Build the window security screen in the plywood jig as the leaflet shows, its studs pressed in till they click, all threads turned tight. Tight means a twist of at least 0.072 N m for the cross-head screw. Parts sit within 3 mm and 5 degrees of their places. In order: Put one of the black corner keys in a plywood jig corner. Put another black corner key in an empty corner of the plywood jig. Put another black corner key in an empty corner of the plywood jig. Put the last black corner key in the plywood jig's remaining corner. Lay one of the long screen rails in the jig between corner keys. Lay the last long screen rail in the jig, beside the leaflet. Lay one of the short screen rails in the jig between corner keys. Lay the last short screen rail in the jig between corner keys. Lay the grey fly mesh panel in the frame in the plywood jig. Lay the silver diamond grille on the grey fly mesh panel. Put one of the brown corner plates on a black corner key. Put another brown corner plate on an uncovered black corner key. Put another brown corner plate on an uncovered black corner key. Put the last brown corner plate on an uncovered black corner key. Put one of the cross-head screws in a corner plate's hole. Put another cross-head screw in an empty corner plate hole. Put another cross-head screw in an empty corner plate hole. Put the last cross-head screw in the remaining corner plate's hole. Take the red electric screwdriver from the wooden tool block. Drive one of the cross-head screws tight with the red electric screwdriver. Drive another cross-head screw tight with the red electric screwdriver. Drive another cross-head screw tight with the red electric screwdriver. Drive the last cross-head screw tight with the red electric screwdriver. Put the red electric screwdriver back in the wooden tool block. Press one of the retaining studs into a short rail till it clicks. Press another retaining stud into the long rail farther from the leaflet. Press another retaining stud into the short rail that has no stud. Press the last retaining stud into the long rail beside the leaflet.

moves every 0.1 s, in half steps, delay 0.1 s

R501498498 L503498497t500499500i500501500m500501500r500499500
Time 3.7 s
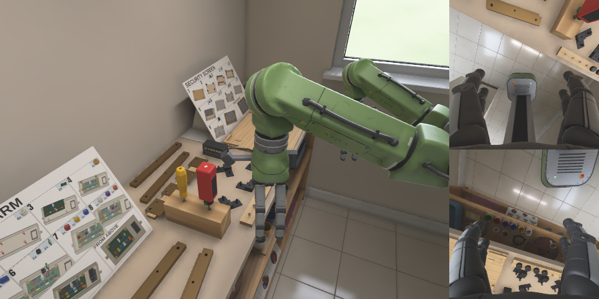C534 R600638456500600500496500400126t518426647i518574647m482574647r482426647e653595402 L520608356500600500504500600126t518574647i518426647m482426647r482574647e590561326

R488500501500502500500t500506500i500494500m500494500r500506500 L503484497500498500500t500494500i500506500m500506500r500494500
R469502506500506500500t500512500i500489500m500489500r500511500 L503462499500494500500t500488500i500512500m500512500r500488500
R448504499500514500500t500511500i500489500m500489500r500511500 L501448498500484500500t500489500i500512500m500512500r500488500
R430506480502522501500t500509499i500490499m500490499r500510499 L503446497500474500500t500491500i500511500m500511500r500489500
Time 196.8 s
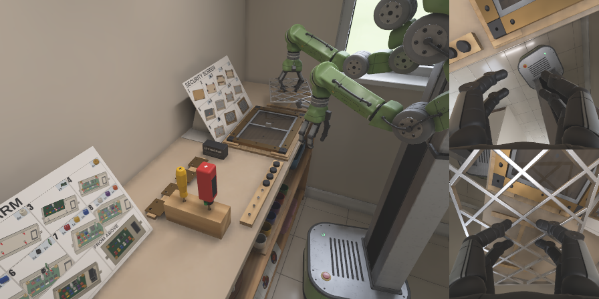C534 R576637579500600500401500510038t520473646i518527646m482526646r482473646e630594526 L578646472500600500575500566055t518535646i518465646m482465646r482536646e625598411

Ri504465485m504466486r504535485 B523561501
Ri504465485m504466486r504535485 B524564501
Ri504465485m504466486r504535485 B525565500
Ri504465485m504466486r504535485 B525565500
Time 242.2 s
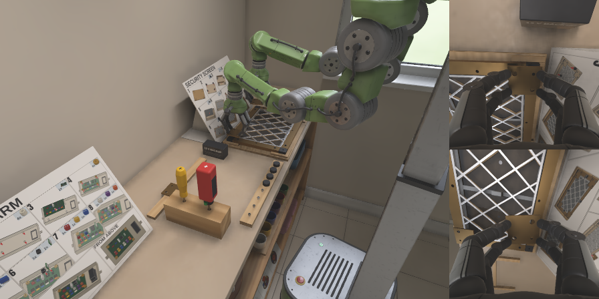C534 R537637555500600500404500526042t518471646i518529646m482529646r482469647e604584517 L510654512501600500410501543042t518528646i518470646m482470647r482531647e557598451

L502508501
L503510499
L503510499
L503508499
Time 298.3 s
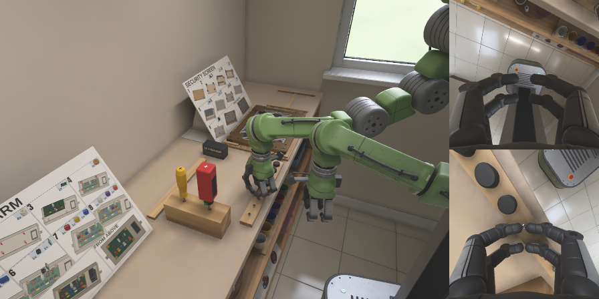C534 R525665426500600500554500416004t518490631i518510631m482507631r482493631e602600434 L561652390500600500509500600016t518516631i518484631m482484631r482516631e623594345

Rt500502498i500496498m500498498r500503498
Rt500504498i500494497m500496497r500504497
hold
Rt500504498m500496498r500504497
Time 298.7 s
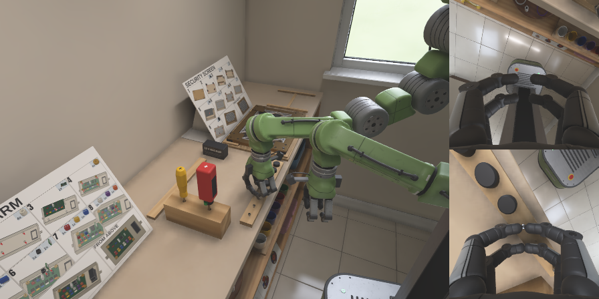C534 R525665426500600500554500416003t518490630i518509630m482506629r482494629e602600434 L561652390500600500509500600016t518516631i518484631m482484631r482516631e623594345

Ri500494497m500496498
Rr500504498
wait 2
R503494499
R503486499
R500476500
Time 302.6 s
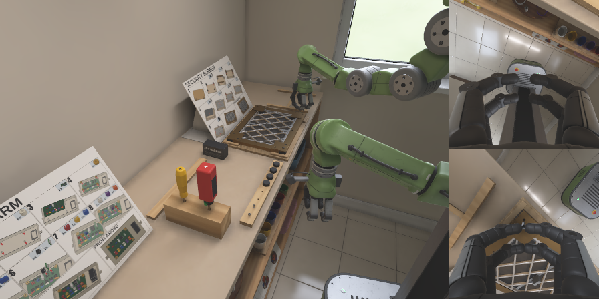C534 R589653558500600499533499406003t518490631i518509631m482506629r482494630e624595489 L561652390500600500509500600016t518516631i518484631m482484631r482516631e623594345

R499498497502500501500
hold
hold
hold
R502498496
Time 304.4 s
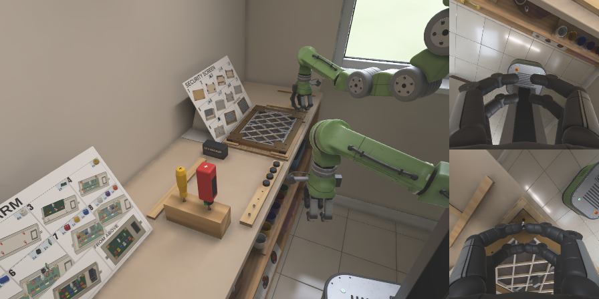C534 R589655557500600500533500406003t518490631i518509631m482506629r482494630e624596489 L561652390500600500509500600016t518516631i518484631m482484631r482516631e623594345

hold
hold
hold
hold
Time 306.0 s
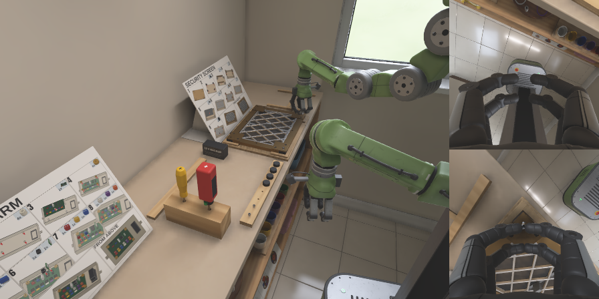C534 R589659557500600500533500406003t518490631i518509631m482506629r482494630e624597489 L561652390500600500509500600016t518516631i518484631m482484631r482516631e623594345

hold
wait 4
R501500498
R501502498
hold
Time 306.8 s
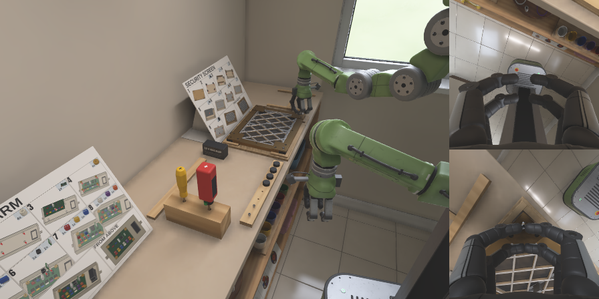C534 R589659557500600500533500406003t518490631i518509631m482506629r482494630e624597489 L561652390500600500509500600016t518516631i518484631m482484631r482516631e623594345

R502500496
R502500496
R501500498
hold
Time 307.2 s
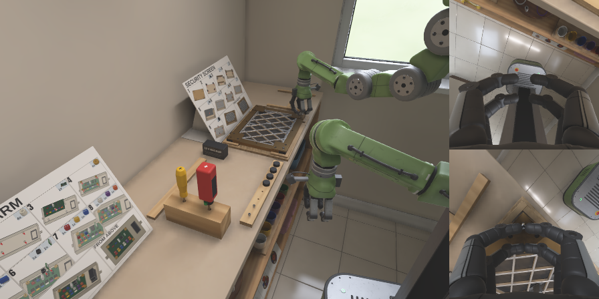C534 R589660557500600500533500406003t518490631i518509631m482506629r482494630e624597489 L561652390500600500509500600016t518516631i518484631m482484631r482516631e623594345

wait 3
R502500496
hold
R501500498
R501500498t500503498i500495497m500497498r500503498
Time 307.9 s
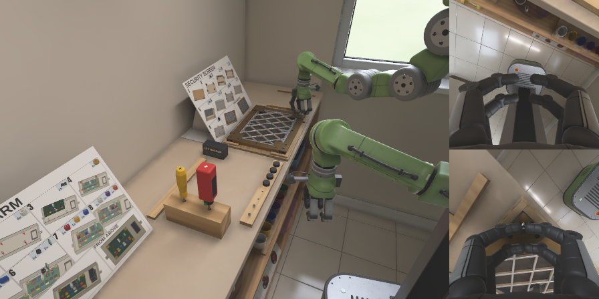C534 R589660557500600500533500406003t518490631i518509631m482506629r482494630e624597489 L561652390500600500509500600016t518516631i518484631m482484631r482516631e623594345

Rt500501499i500498499m500499499r500501499
Rt500499500i500501500m500501500r500499500
Rt500499500i500502500r500499500
Rt500498500i500503500m500502500r500498500
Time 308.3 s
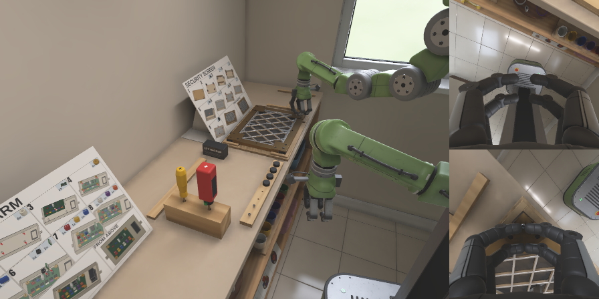C534 R589660557500600500533500406005t518489631i518510630m482508630r482493630e624597489 L561652390500600500509500600016t518516631i518484631m482484631r482516631e623594345

Rt500494500i500506500m500507500r500493500
Rt500495500m500508501r500492501
Ri500504500
hold
hold
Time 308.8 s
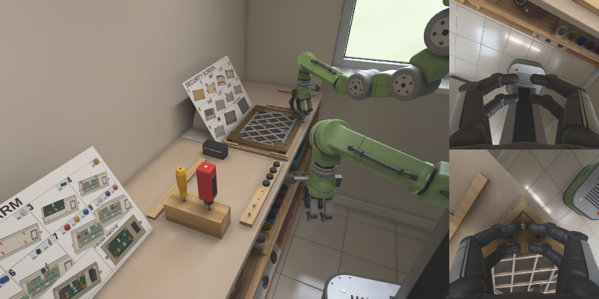C534 R589660557500600500533500406016t518484631i518516630m482515630r482485631e624597489 L561652390500600500509500600016t518516631i518484631m482484631r482516631e623594345

Rr500499500
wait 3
R502486496t500495500i500505500m500506500r500495500 L482498505500498500500
R501472494t500490501i500510500m500511500r500490500 L460498511
R496468480500502500500 L437498518500496500500
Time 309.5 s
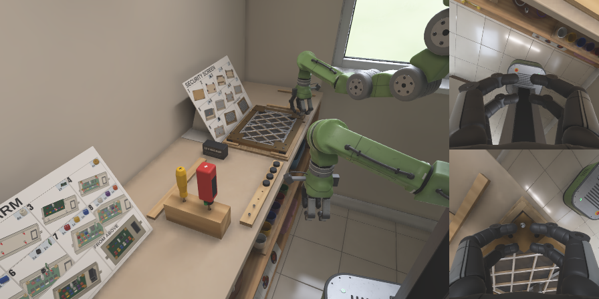C534 R589657557500600500533500406024t518479631i518520631m482520631r482480631e624597488 L557652391500600500509500600016t518516631i518484631m482484631r482516631e620594348

R488472459500506500500t500495500m500506500 L422500522502494501500
R479476434500510500500 L414502525502492501500
R471480413498512499500 L410504525501492503500
R468486400498514499500 L409510527501492503500
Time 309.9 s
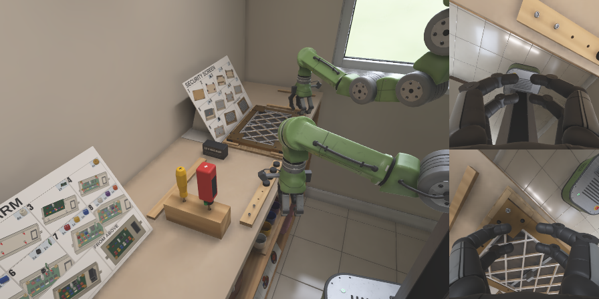C534 R584653545500600501527501404035t518474631i518526631m482526631r482474631e625599479 L538653397501600499503501600016t518516631i518484631m482484631r482516631e604594357

R468492396498516499500 L412516526501492503500
R467496393497516501500 L427526522501494503500
R466496395497516501500 L445534515501496503500
R467496393497516501500 L470534508
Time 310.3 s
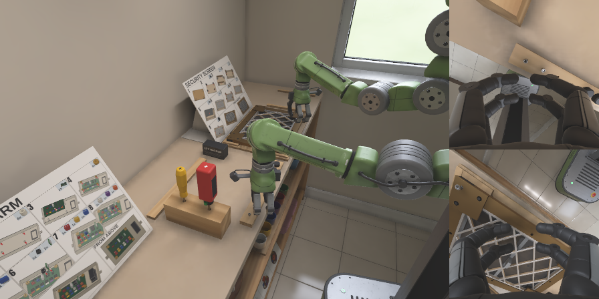C534 R577651522500600501515501401035t518474631i518526631m482526631r482474631e628601464 L522658402502600499499501600016t518516631i518484631m482484631r482516631e589593365

R467498393498514499500 L490528502
R467500393498514499500 L501518498
R467500393497516501500
R467500393496516500500
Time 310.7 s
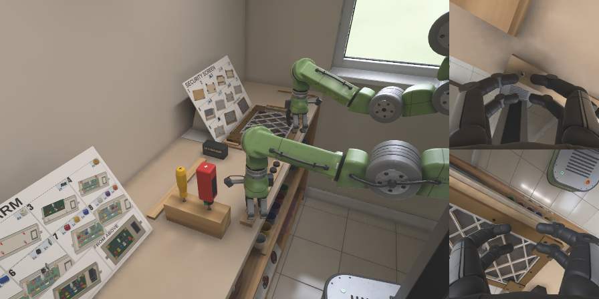C534 R570651500500600502504502400035t518474631i518526631m482526631r482474631e631601453 L520662402501600499499501600016t518516631i518484631m482484631r482516631e587594365

R466502395496516500500
R466504395498514499500
R466504395498514499500
R469502403497514501500
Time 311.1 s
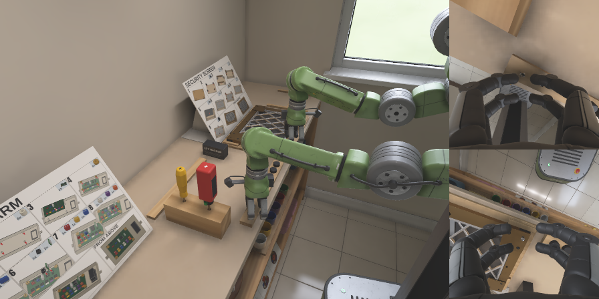C534 R562652478500600501493501400035t518474631i518526631m482526631r482474631e632600447 L520663402500600499499501600016t518516631i518484631m482484631r482516631e588595365

R474502416497512501500
R482502437497510501500
R488502458
R495502478500502500500
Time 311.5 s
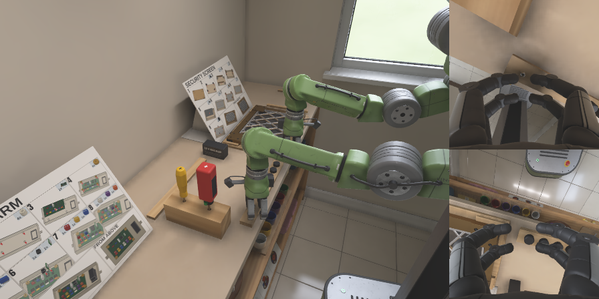C534 R558652464500600500486500401035t518474631i518526631m482526631r482474631e632599444 L520662402500600499499501600016t518516631i518484631m482484631r482516631e588595365

R499500493500502500500
hold
hold
hold
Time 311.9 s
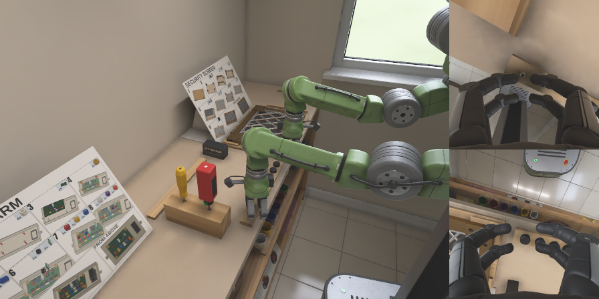C534 R557652463500600500485500401035t518474631i518526631m482526631r482474631e632599444 L520662402500600499499501600016t518516631i518484631m482484631r482516631e588595365

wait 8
L502498496
hold
hold
hold
L504504495
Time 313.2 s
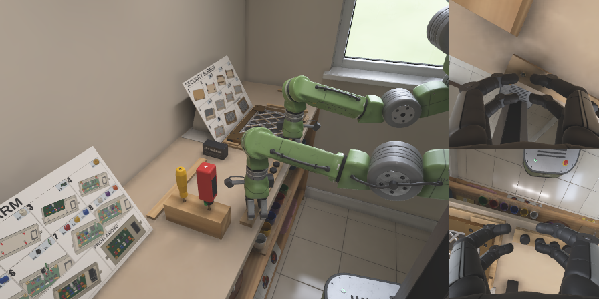C534 R557652463500600500485500401035t518474631i518526631m482526631r482474631e632599444 L520662402500600499499501600016t518516631i518484631m482484631r482516631e588595365

L505510494502500501500
L503512493
L502512496
hold
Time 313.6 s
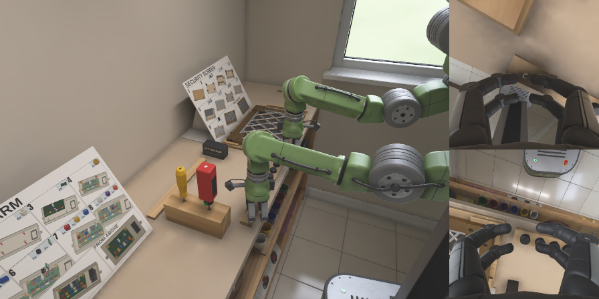C534 R557652463500600500485500401035t518474631i518526631m482526631r482474631e632599444 L521665401500600500498500600016t518516631i518484631m482484631r482516631e588596364

L503502499
hold
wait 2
L502498501
hold
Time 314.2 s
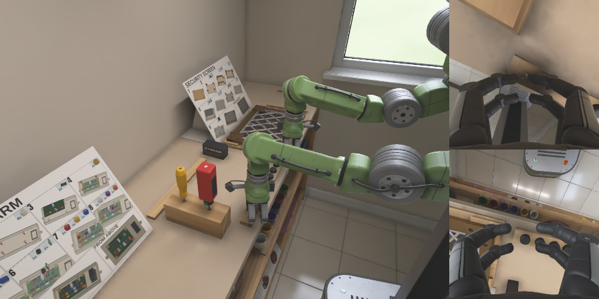C534 R557652463500600500485500401035t518474631i518526631m482526631r482474631e632599444 L521665401500600500499500600016t518516631i518484631m482484631r482516631e588596364

hold
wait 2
Lt500495500i500505500m500505500r500495500
hold
Lt500495500i500505500m500505500r500495500
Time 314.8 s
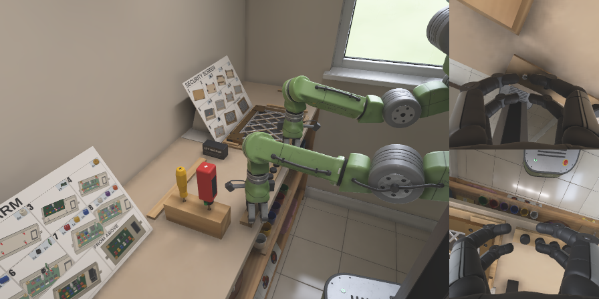C534 R557652463500600500485500401035t518474631i518526631m482526631r482474631e632599444 L521665401500600500499500600009t518512631i518487631m482487631r482513631e588596364

Lt500496500i500505500m500505500r500495500
Li500505500m500505500r500495500
Lt500502500i500501500m500505500r500495500
Lt500500499i500501499m500501499r500499499
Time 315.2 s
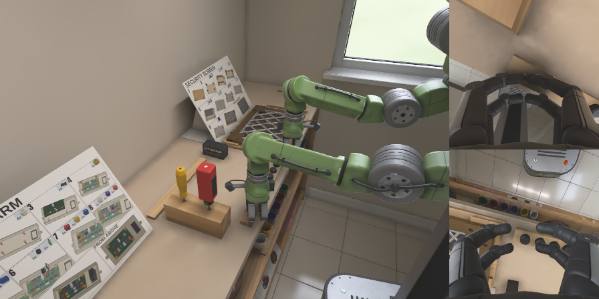C534 R557652463500600500485500401035t518474631i518526631m482526631r482474631e632599444 L521665401500600500499500600005t518511631i518490631m482493631r482507631e588596364

Lt500498498i500504497m500503498r500497498
Lt500496498i500505497m500504497r500496497
hold
Lt500496499i500505498m500504498r500496498
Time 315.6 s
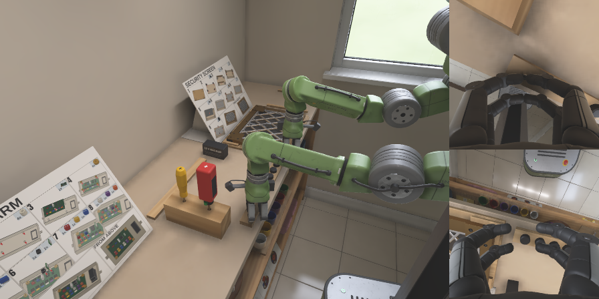C534 R557652463500600500485500401035t518474631i518526631m482526631r482474631e632599444 L521665401500600500499500600003t518510630i518491630m482494630r482506630e588596364

Li500506498
Lm500504498r500496498
hold
R501498498
L503498499
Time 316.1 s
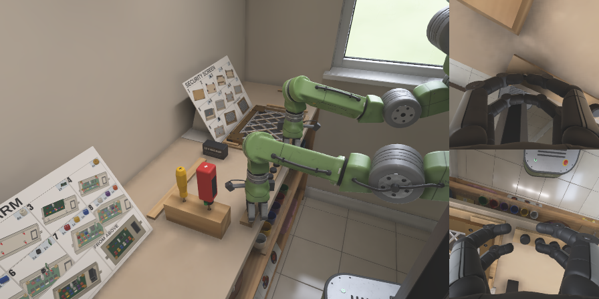C534 R557652463500600500485500401035t518474631i518526631m482526631r482474631e632599444 L521665401500600500499500600003t518510631i518491631m482494630r482506630e588596364

L503492499
L501484498
L500480500
L502470501
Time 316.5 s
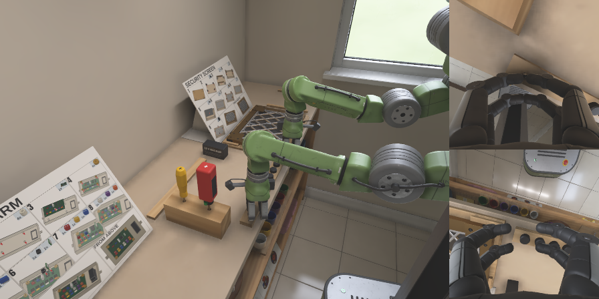C534 R557652463500600500485500401035t518474631i518526631m482526631r482474631e632599444 L521663401500600500499500600003t518510631i518491631m482494630r482506630e589595364

L502454505
L502446521500502500500
L501444547500504500500
L499452565500506500500
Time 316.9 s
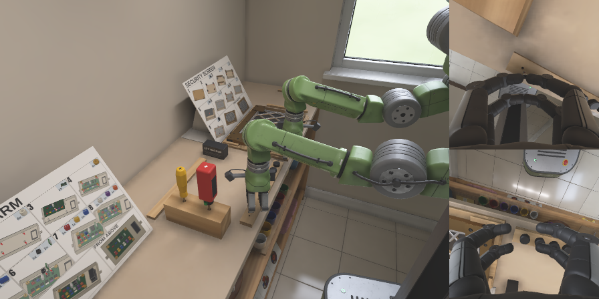C534 R557652463500600500485500401035t518474631i518526631m482526631r482474631e632599444 L521654405500600500499500600003t518510631i518491631m482494630r482506630e587591367

L499468570500506500500
L500482559500504500500
L501490542500504500500
L500494524
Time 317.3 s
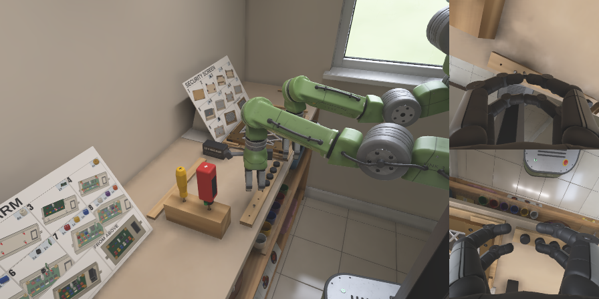C534 R557652463500600500485500401035t518474631i518526631m482526631r482474631e632599444 L520648419500600500503500600003t518510631i518491631m482494630r482506630e583586374

hold
L503498499
hold
hold
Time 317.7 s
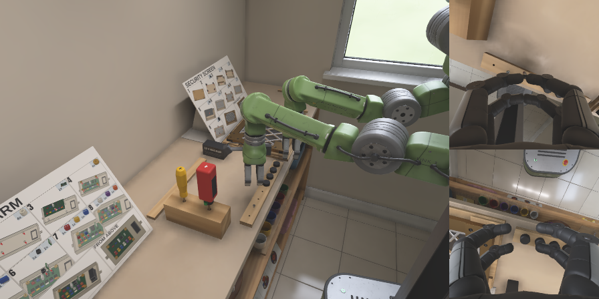C534 R557652463500600500485500401035t518474631i518526631m482526631r482474631e632599444 L520647421500600500504500600003t518510631i518491631m482494630r482506630e583586375

B501497498
B504487492
B509473484
B513460478
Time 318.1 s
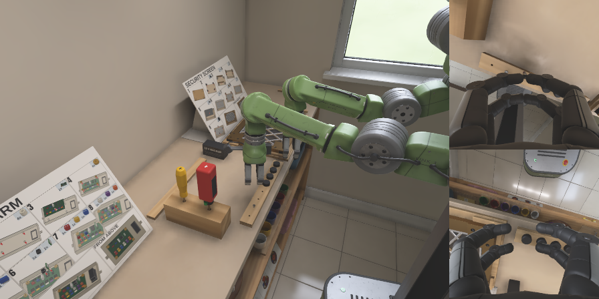C534 R558652467500600501483501401035t518474631i518526631m482526631r482474631e633599451 L520647425500600501506499600003t518510631i518491631m482494630r482506630e582586383

R502504516497500501500 B515452473
B516449471
B515452472
B513460477
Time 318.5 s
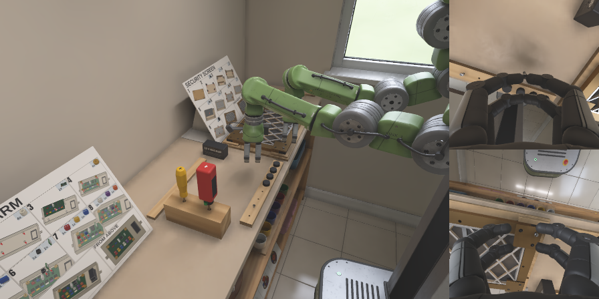C534 R564653499500600500475500403035t518474631i518526631m482526631r482474631e637599474 L523648460500600500514500599003t518510631i518491631m482494630r482506630e581586411

B509472483
B505486491
B503492495
Lt500496497 B507485491
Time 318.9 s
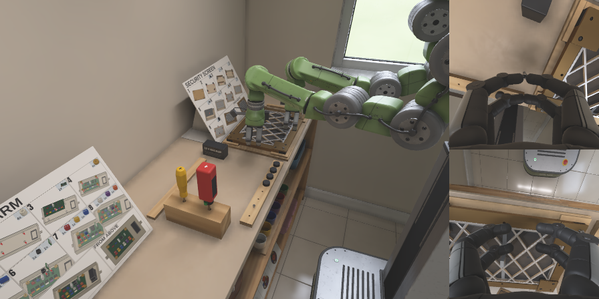C534 R569652513500600500471500404035t518474631i518526631m482526631r482474631e640599484 L526647476500600500518500598003t518510631i518491631m482494630r482506630e582586422

B514472483
B520460476
B523452471
B523450470
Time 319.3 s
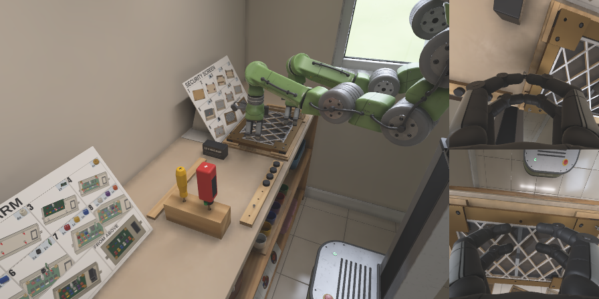C534 R573652530500600501466501406035t518474631i518526631m482526631r482474631e643599502 L528647496500600501524499597003t518510631i518491631m482494630r482506630e580586445

B522454473
B518463478
B511476486
B504490493
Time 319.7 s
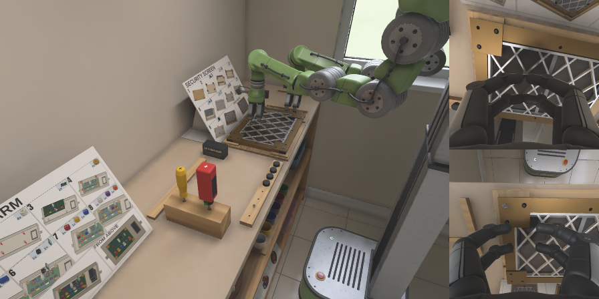C534 R581653560500600499459499409035t518474631i518526631m482526631r482474631e648599521 L534648529500600499531501595003t518510631i518491631m482494630r482506630e582586467

B505492494
B512483489
B521469481
B527459475
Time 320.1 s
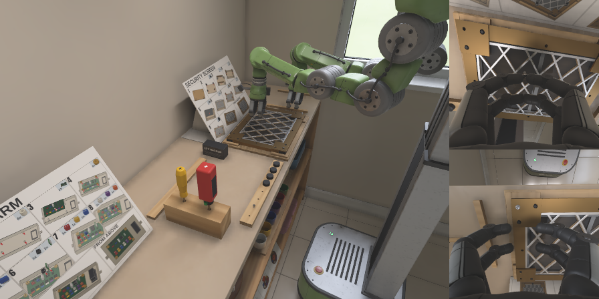C534 R583651564500600502456501410035t518474631i518526631m482526631r482474631e649599530 L535646535500600502533499594003t518510631i518491631m482494630r482506630e581586479

R505510524 B530453471
B530453471
B527459475
B520469481
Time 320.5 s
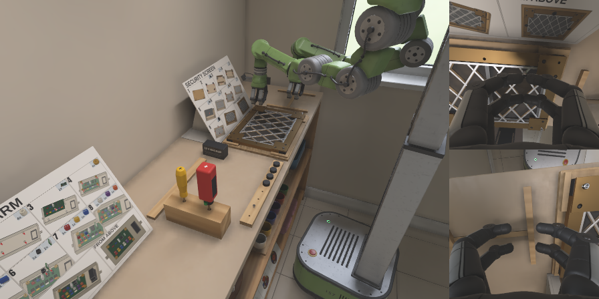C534 R592654599500600499449499414035t518474631i518526631m482526631r482474631e655599553 L542648573500600499541501591003t518510631i518491631m482494630r482506630e583586508

B511482488
hold
hold
hold
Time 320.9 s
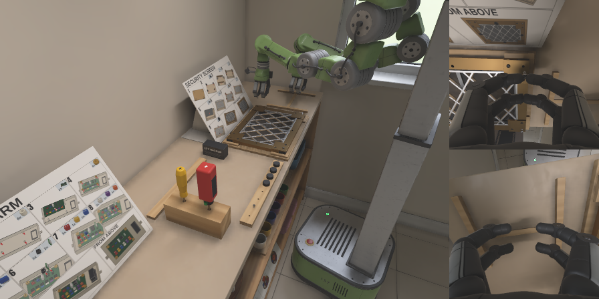C534 R596652606500600500446500416035t518474631i518526631m482526631r482474631e657599558 L545647582500600500544500590003t518510631i518491631m482494630r482506630e584586514

hold
hold
hold
hold
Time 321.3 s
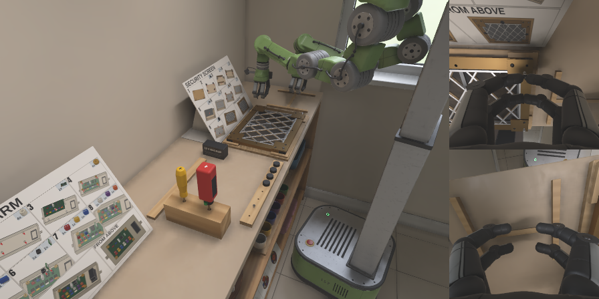C534 R595653606500600500446500416035t518474631i518526631m482526631r482474631e656599559 L544647582500600500544500590003t518510631i518491631m482494630r482506630e583586515

hold
hold
hold
L501514498
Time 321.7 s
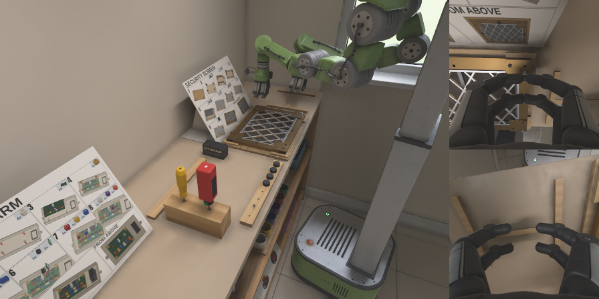C534 R596652606500600500446500416035t518474631i518526631m482526631r482474631e657599559 L545647582500600500544500590003t518510631i518491631m482494630r482506630e584586515

L500526500
L503528499
L501520498
L502512496
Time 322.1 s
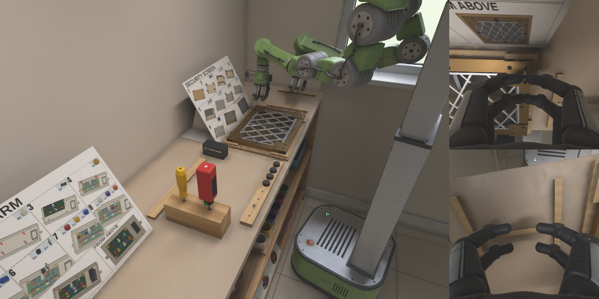C534 R596653606500600500446500416035t518474631i518526631m482526631r482474631e656599559 L545653582500600500544500590003t518510631i518491631m482494630r482506630e584588515

hold
hold
hold
hold
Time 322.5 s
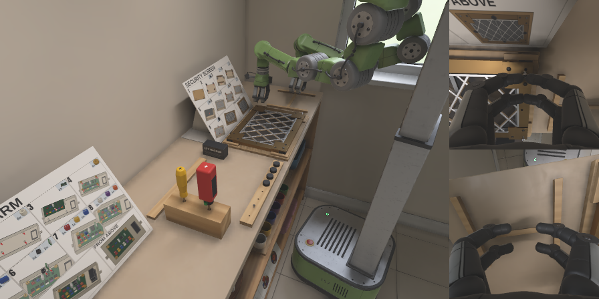C534 R596652606500600500446500416035t518474631i518526631m482526631r482474631e656599559 L545653582500600500544500590003t518510631i518491631m482494630r482506630e584589515

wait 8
L502498501
hold
hold
hold
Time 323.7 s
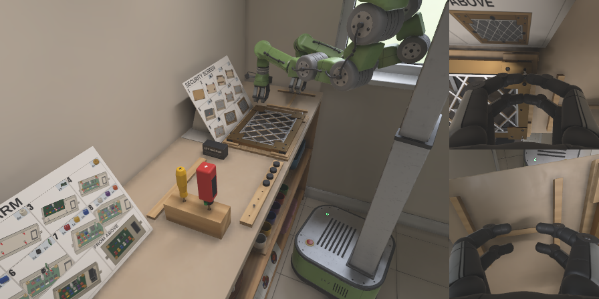C534 R596652606500600500446500416035t518474631i518526631m482526631r482474631e656599559 L545653582500600500544500590003t518510631i518491631m482494630r482506630e584589515

L501504498
L503510499
L504512500
L503512499
L501510498
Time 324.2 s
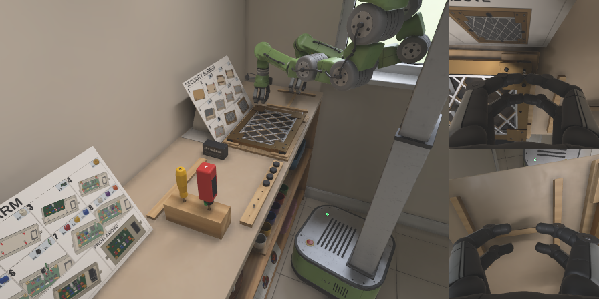C534 R596652606500600500446500416035t518474631i518526631m482526631r482474631e656599559 L545656583500600500544500590003t518510631i518491631m482494630r482506630e584590515

L501508498
hold
hold
hold
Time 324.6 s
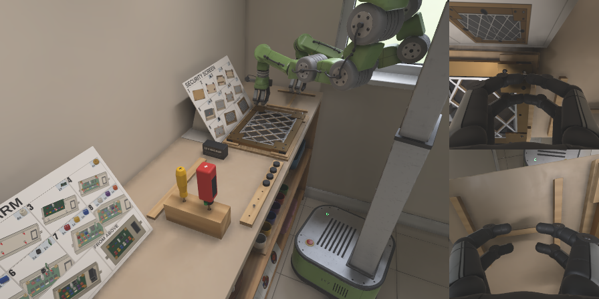C534 R596652606500600500446500416035t518474631i518526631m482526631r482474631e656599559 L545657583500600500544500590003t518510631i518491631m482494630r482506630e584590516

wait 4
L502500496
L502502495
L501502494
L500502496
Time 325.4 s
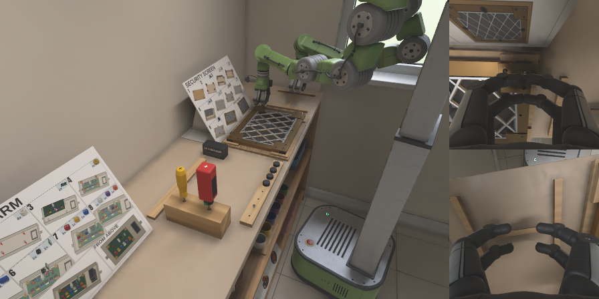C534 R596652606500600500446500416035t518474631i518526631m482526631r482474631e656599559 L545658582500600500544500590003t518510631i518491631m482494630r482506630e584591515

L501502498
L501502498
hold
L501500498
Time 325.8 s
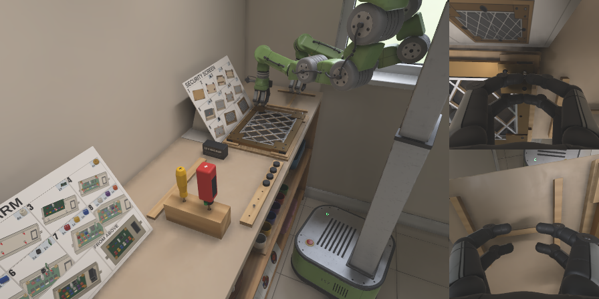C534 R596652606500600500446500416035t518474631i518526631m482526631r482474631e656599559 L545659582500600500544500590003t518510631i518491631m482494630r482506630e584591515

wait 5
L501502498
hold
L502502496
L502502496
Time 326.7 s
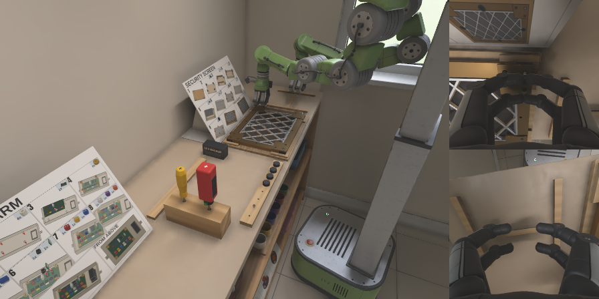C534 R596652606500600500446500416035t518474631i518526631m482526631r482474631e656599559 L545659582500600500544500590003t518510631i518491631m482494630r482506630e584591515

L501502498
L501502498
hold
hold
